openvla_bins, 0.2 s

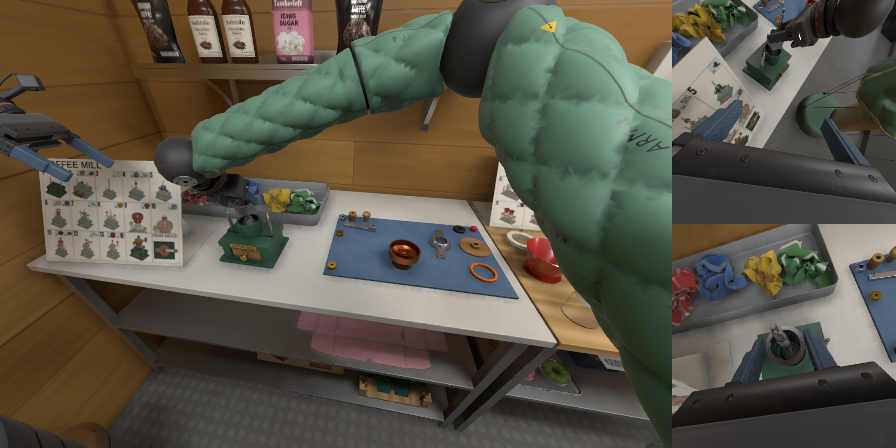R -255 -67 613, 11 23 97, 98 11 -14, 54. L -522 -119 468, 69 57 45, 21 43 -88, 110. Camera 487, 1 -82 -58

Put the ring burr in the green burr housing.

128 135 133 128 128 128 100 128 128 128 128 128 128 255
